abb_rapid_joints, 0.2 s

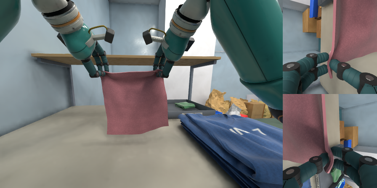R joints 71 34 -23 133 23 -113 54, 537 -108 264, 81 10 -57, 58 -2 82, 1, tips 0 -9 144, 12 9 146, -12 11 144. L joints 72 38 -26 132 27 -107 56, 541 91 265, 81 -16 -56, -56 3 -83, 0, tips 0 8 143, 12 -10 146, -12 -9 145. Torso joints 424. Base. Head -6 9. Camera 194 -9 236, 98 -10 -15, -10 -99 0
T_ROB_R: MoveAbsJ [70.9,34.4,-22.8,132.5,23.2,-112.6,54.3], vmax, fine, tool0;
T_ROB_R: g_MoveTo 1.2;
T_ROB_R: Set_thumb [0.0,-8.6,144.1];
T_ROB_R: Set_index [11.5,8.8,145.5];
T_ROB_R: Set_middle [-11.5,10.7,144.5];
T_ROB_L: MoveAbsJ [72.4,37.7,-25.7,131.8,27.3,-106.7,55.7], vmax, fine, tool0;
T_ROB_L: g_MoveTo 0.0;
T_ROB_L: Set_thumb [0.0,7.5,143.3];
T_ROB_L: Set_index [11.5,-9.5,145.5];
T_ROB_L: Set_middle [-11.5,-8.7,145.3];
Set_torso [423.8];
Set_base [0.0,0.0,0.0];
Set_head [-5.8,8.6];

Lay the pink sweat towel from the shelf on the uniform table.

T_ROB_R: MoveAbsJ [69.0,35.1,-21.8,132.9,24.0,-111.9,53.9], vmax, fine, tool0;
T_ROB_R: g_MoveTo 0.0;
T_ROB_R: Set_thumb [0.0,2.8,138.5];
T_ROB_R: Set_index [11.5,-0.1,142.3];
T_ROB_R: Set_middle [-11.5,4.6,142.1];
T_ROB_L: MoveAbsJ [72.4,36.5,-27.1,131.0,26.5,-106.9,56.3], vmax, fine, tool0;
T_ROB_L: Set_thumb [0.0,-2.2,138.7];
T_ROB_L: Set_index [11.5,-0.2,141.6];
T_ROB_L: Set_middle [-11.5,-0.6,142.1];
